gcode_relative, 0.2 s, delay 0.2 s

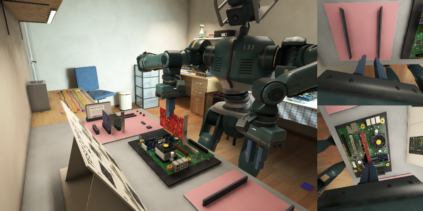R 461 -94 191, 0 -1 -100, 96 -29 0, 1. L 476 229 130, -1 1 -100, -52 -85 0, 24. Base. Camera 1000 319 443, -71 -63 -31, -66 75 1

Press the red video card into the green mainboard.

T1 G91 G1 X-4.0 Y11.9 Z-20.2 A0.0 B0.0 C0.0 S0.4
